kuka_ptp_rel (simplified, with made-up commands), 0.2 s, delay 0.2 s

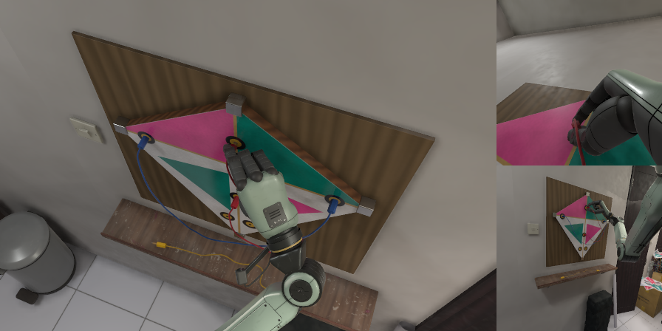R joints 43 32 96 114 -70 -64, 637 -193 1392, 76 64 -10, 1 14 99, 0, tips 20 43 148, 22 69 150, 8 54 75, -13 52 67. Torso joints 725. Camera 204 -341 2106, 50 14 -85, 26 -97 0

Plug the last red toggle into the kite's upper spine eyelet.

PTP_REL {A1 -0.13, A2 0.03, A3 -0.17, A4 -0.03, A5 0.03, A6 -0.17}
GRIP(0.4)
SET_thumb({thumb_x 0.3, thumb_y 4.1, thumb_z -1.1})
SET_index({index_x 0.3, index_y -4.0, index_z -1.8})
SET_middle({middle_x 0.0, middle_y 0.0, middle_z 1.1})
